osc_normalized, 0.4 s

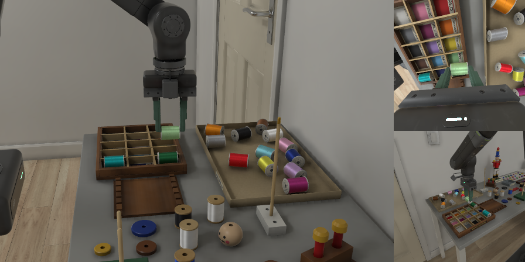R 512 -33 91, 0 0 -100, 99 -14 0, 42. Base. Camera 357 -985 471, 20 90 -38, 98 -22 1

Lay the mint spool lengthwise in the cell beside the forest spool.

[-0.053, 0.063, -0.074, -0.006, -0.001, 0.121, 0.28, 0.000, 0.000, 0.000]
